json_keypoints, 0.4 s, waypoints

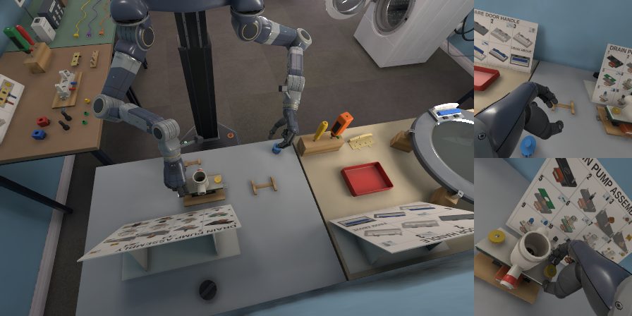R 581 -132 84, 0 0 -100, 100 -1 0, 41, tips 15 19 124, 24 75 126, 6 76 125, -10 41 66, -21 39 60. L 488 255 152, 28 -67 -68, -92 -38 0, 36, tips 16 -21 124, 24 -72 125, 7 -72 126, -10 -40 66, -22 -39 59. Base. Camera 939 -21 863, -49 13 -86, 21 98 3
{"right": {"points": [581.7, -131.4, 203.9, 550.5, -131.4, 84.0, 612.0, -132.2, 83.8], "thumb": [15.2, 18.8, 124.2], "index": [24.0, 74.9, 125.7], "middle": [6.2, 75.6, 125.2], "ring": [-9.7, 40.6, 66.3], "little": [-20.9, 39.0, 59.8]}, "left": {"points": [454.3, 336.3, 233.9, 461.8, 244.8, 151.7, 513.4, 266.0, 151.7], "thumb": [15.6, -21.4, 124.3], "index": [23.9, -72.3, 125.2], "middle": [6.7, -72.2, 125.5], "ring": [-10.3, -39.7, 65.7], "little": [-21.6, -39.4, 59.4]}, "base": [0.0, 0.0, 0.000]}

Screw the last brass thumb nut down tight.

{"right": {"points": [580.4, -130.4, 204.5, 554.1, -136.0, 84.6, 605.5, -125.9, 84.4], "thumb": [15.2, 22.2, 124.2], "index": [24.0, 71.3, 125.7], "middle": [6.2, 71.9, 125.2], "ring": [-9.7, 40.6, 65.4], "little": [-21.9, 39.0, 59.8]}, "left": {"points": [454.0, 335.9, 234.2, 461.5, 244.5, 152.0, 512.9, 265.7, 152.0], "thumb": [16.1, -22.1, 124.1], "index": [23.8, -72.7, 125.1], "middle": [6.3, -72.8, 125.4], "ring": [-10.4, -39.7, 65.9], "little": [-20.9, -38.9, 59.4]}, "base": [-0.4, 0.0, 0.000]}
